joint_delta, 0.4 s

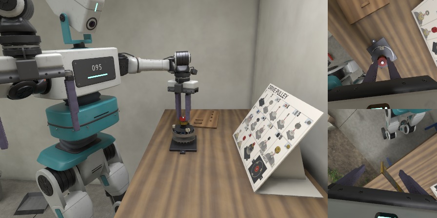R joints 138 75 -108 121 -64 109 -106, 320 -340 1101, 0 0 -100, 44 90 0, 128. L joints 80 56 -73 118 -91 101 146, 397 237 956, 0 0 -100, 100 -9 0, 33. Torso joints 363. Camera 765 -570 1273, -48 83 -30, 87 49 -5

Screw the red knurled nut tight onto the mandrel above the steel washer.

L499500501499500500520517
